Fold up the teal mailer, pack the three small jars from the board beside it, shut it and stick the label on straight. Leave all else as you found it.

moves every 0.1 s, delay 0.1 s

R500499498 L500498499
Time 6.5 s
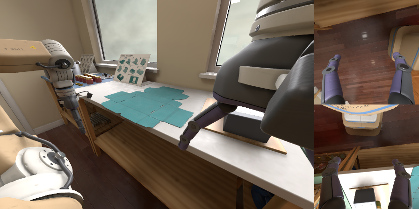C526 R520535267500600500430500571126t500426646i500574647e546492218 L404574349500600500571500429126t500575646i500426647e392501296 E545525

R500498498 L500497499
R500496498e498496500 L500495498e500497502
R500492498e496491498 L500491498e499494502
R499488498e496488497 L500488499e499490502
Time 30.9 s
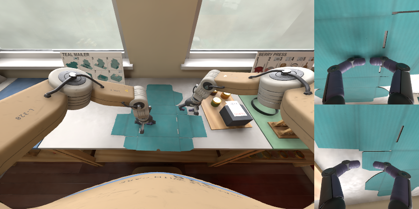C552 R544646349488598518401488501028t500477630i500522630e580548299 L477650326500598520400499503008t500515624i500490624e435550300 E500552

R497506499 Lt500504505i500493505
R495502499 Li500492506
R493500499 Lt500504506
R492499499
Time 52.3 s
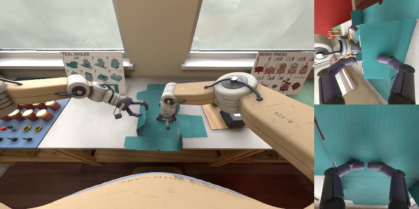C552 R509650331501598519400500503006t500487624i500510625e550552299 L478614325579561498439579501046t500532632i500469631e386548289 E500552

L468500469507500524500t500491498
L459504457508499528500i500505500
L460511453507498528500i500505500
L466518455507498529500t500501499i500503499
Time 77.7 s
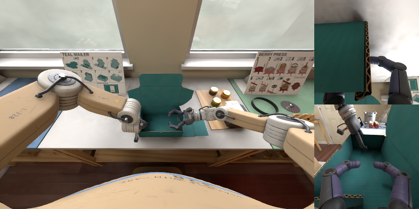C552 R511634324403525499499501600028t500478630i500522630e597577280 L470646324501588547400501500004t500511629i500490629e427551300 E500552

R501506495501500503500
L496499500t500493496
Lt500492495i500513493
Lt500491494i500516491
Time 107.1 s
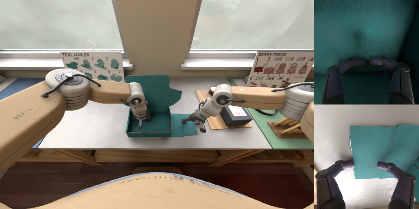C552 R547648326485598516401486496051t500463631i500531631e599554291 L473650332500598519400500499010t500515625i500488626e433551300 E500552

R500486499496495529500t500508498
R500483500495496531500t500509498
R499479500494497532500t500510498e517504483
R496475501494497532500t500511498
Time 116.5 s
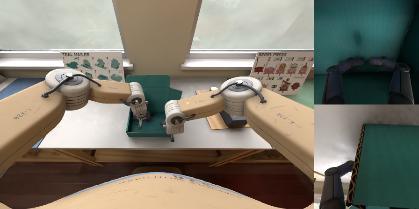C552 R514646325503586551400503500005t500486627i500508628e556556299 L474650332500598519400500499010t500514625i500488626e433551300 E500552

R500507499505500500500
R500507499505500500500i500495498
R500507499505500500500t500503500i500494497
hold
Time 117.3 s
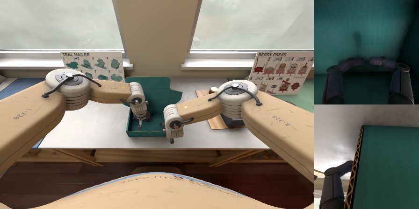C552 R514647326503583556400503501005t500486627i500507628e554558298 L474650332500598519400500499010t500514625i500488626e433551301 E500552

R499503499502500500500 L499495497500499500500i500496504
R498499499501500500500t500502500i500495498 L498480497t500504505i500494505
R498498500502500500500 L498458499t500506502i500493502e490470505
Rt500504500i500493498 L498442498t500506501i500493501
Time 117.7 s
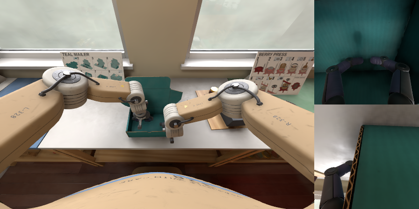C552 R514647325503584555400504501006t500485628i500508628e554558298 L473646331500598519400500499016t500517629i500484629e432548300 E500552

L495439494501500499500
R501500498t500505499 L488445489502501498500
R511500497 L471461479505501497500t500501500
R522500496e518496504 L457479469507502495500e438486491
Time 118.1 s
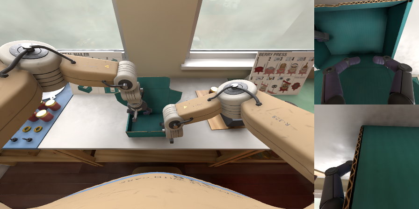C552 R513647325503583556400503501005t500486629i500507629e554558297 L471623329502598521400502499028t500522630i500478630e423532302 E500552

R528500496i500493496 L451488464508502493500e430494483
R530500495t500503499i500494497 L452491464508502493500e432500477
R530500495 L471495476505501496500e459501483
R527500496i500495497 L491498491
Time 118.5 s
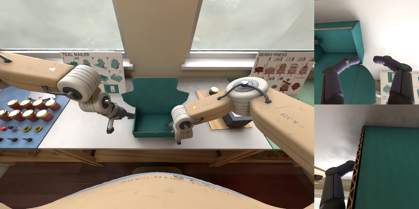C552 R524647324503583556400504501005t500486629i500508630e563556299 L451616315512594533401512503029t500523630i500477630e395529295 E500552

R519500498t500502499
R508500499
L501499498500500500500
Rt500503499 L500499498
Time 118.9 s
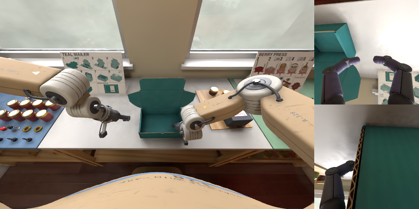C552 R531646323503583556400503501006t500486629i500508630e569555299 L449616313513593534401512503029t500523630i500477630e392528293 E500552

Ri500494497 B500499500
B501490500
B502476500
B503462500
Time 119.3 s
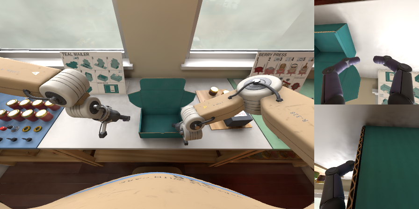C552 R532646323504583556400504501006t500486629i500508630e571555299 L449616313513593534401513503029t500523630i500477630e393529294 E500552

L506498499 B503456500
B503459499
B502470499
hold
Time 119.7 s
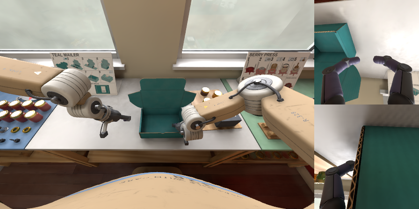C552 R531646323503583556400503501006t500486629i500508630e569555299 L449615313513593534401512503029t500523630i500477630e391528294 E500552

hold
hold
hold
hold
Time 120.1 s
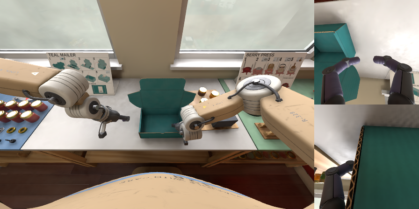C552 R531646323503583556400504501005t500486629i500507629e570555299 L449616313513593534401513503029t500523630i500477630e392529293 E500552

hold
hold
hold
R500497499t500502499i500496498
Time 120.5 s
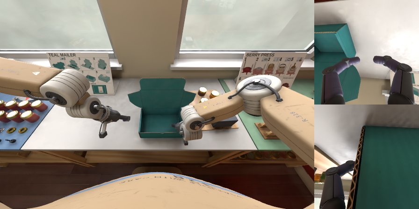C552 R531646323503583556400503501006t500486629i500508630e569555299 L449616313513593534401513503029t500523630i500477630e392529293 E500552

Rt500501500i500499500
R500497499t500499500i500501500
Rt500497500i500503500
Rt500495499i500505499
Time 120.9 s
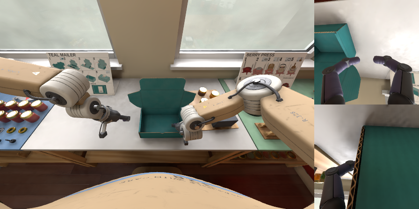C552 R531646323503583556400503501008t500485630i500509630e569555299 L449616313513593534401513503029t500523630i500477630e392529293 E500552

Rt500490500i500513500
Rt500495500i500511500
R501495499t500499501
R500479496e498488503
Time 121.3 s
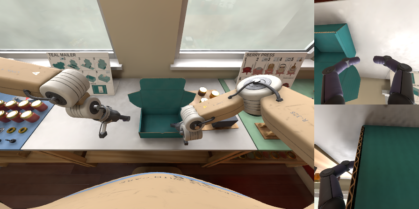C552 R531646323503582557400503501027t500477630i500520630e569555299 L449616313513593534401513503029t500523630i500477630e392529293 E500552

R500462493e490467508
R499452492i500500501e480449508
R501452491498500500500e486443503
R507458487493499503500
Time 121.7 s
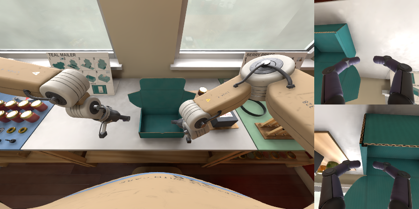C552 R531630321502582557400503500027t500478630i500521630e565542301 L449616313513593534401513503029t500523630i500477630e392528293 E500552

R513465483488497506500
R516476481484495509500
R515485482483494510500
R509491488489496507500
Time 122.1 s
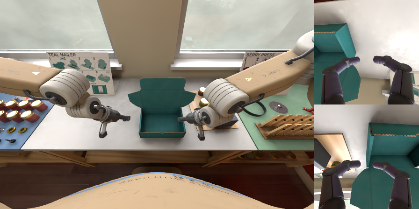C552 R536617314491591540400492496026t500478630i500521631e581526299 L449616313513593534401513503029t500523630i500477630e392528293 E500552

hold
hold
hold
hold
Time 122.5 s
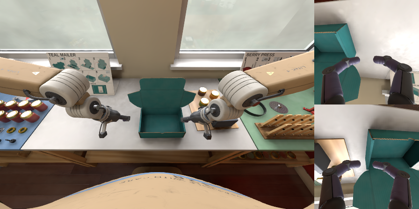C552 R537616312487593534401488494026t500478630i500521631e592526296 L449616313513593534401513503029t500523630i500477630e392529293 E500552

hold
R501499498
R502499498
hold
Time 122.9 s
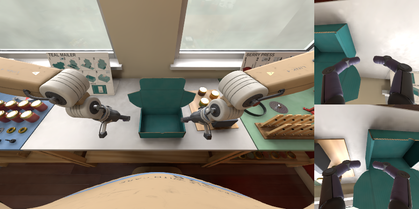C552 R537616312486593534401488494026t500478630i500521631e592526296 L449616313513593534401513503029t500523630i500477630e392528293 E500552

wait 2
Lt500502502i500498502
Lt500512511i500488511
Lt500530517i500469517
Lt500540513i500461514
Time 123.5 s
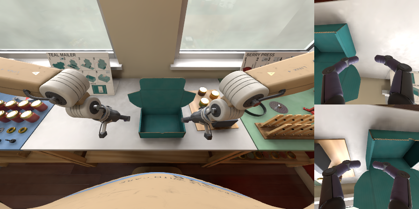C552 R537616312487593534401488494026t500478630i500521631e593526295 L449616313513593534401513503044t500531638i500470638e392528293 E500552

Lt500535505i500466506
Lt500521499i500480500
Lt500511498i500489498
hold
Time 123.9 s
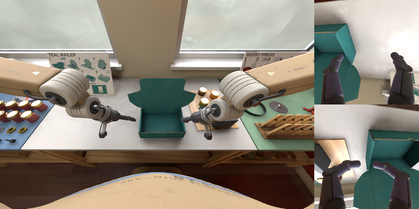C552 R537616312486593534401488494026t500478630i500521631e593526295 L449616313513593534401513503124t500571647i500430648e392528293 E500552

hold
hold
Rt500498502i500502502 Li500499500
Rt500487511i500513511
Rt500468517i500532517
